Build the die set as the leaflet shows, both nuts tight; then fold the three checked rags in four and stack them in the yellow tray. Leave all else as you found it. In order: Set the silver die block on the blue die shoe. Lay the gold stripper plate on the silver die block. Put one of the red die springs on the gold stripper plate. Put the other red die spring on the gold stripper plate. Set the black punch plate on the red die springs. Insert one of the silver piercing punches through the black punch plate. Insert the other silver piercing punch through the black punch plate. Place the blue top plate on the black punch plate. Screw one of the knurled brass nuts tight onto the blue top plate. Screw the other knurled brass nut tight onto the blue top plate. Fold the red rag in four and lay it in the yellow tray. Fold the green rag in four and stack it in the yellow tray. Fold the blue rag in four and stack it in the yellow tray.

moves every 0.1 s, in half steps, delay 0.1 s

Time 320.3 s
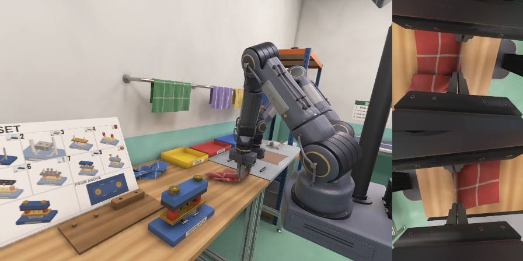C511 R574598480493599493420498560002e622478505 L561598462505599509581501441003e548476412

R512510495 L510510495498500498500
hold
L502500498
hold
hold
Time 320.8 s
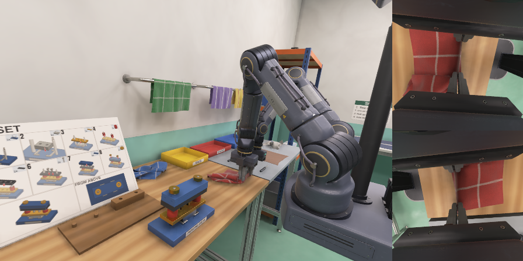C511 R575599480494599492420500560002e621478506 L562599462506599508581500441003e548477413

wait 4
R502500498500500500518 L500500498500500500518
hold
hold
hold
R500498500
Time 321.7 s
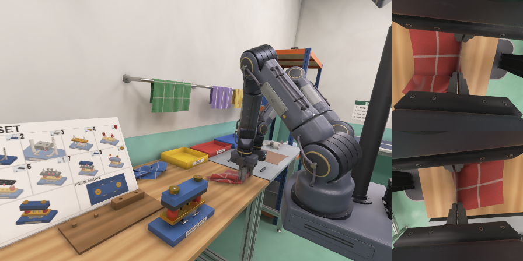C511 R575599480494599492420500560016e621478506 L562599462506599508581500441010e548477413

hold
hold
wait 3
R500500496
hold
hold
